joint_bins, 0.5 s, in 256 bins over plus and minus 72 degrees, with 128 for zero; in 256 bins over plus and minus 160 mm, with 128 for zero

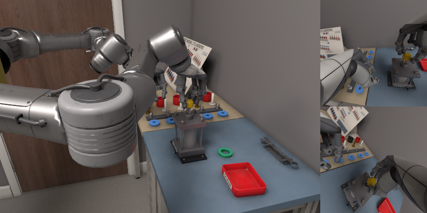R joints 76 49 -64 108 61 -68 49, 698 -73 190, 1 0 -100, 88 47 1, 33, tips 15 27 134, 26 76 135, 6 76 135, -11 43 72. L joints 76 49 -75 128 39 -88 131, 626 41 174, 18 -38 -91, -90 -43 0, 7, tips 16 -34 134, 17 -67 135, 7 -47 80, -11 -44 72. Torso joints 652. Base. Camera 444 -740 500, 21 89 -42, 97 -24 -2

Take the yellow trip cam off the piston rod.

128 128 128 128 128 128 128 67 128 126 128 128 122 128 128 122 128 128 128 128 128 128 128 128 128 128 128 17 128 128 128 128 128 128 128 128 128 128 128 128 128 128 128 128
